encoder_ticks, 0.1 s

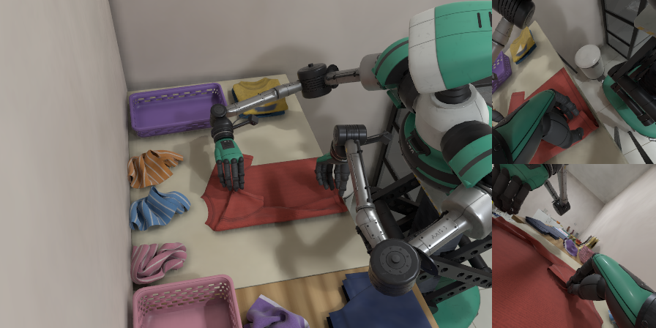R joints 68 41 -55 67 134 -75 -88, 572 -123 793, -4 56 -83, -4 82 56, 0, tips 13 41 126, 21 47 124, 3 52 126, -13 47 122, -27 49 109. L joints 85 26 -76 127 77 -87 7, 314 -28 828, 0 34 -94, 0 94 34, 25, tips 15 -27 124, 21 -67 125, 4 -67 125, -13 -67 121, -28 -69 109. Torso joints 150. Base. Camera 733 790 1772, -14 -71 -69, -98 19 0
2816,2515,1419,2808,3569,1196,1048,0,13,41,126,21,47,124,3,52,126,-13,47,122,-27,49,109,3017,2346,1181,3498,2920,1055,2131,25,15,-27,124,21,-67,125,4,-67,125,-13,-67,121,-28,-69,109,150,0,0,2048

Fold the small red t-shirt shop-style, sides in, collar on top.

2803,2523,1427,2812,3577,1202,1042,0,16,58,120,20,41,122,4,46,123,-13,48,122,-27,50,109,3017,2346,1181,3498,2920,1054,2131,24,15,-27,124,21,-66,125,4,-66,125,-13,-67,121,-28,-69,109,150,0,0,2048
